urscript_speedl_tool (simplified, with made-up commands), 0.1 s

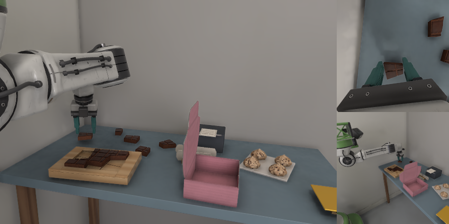R -321 354 1009, -4 98 17, 98 1 19, 52. Camera 402, 1 26 97, 100 -3 0

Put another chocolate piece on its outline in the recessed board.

speedl(in_tool([-0.071, 0.046, -0.104, 0.01, -0.15, 1.41]), a=5)
rq_move(130)
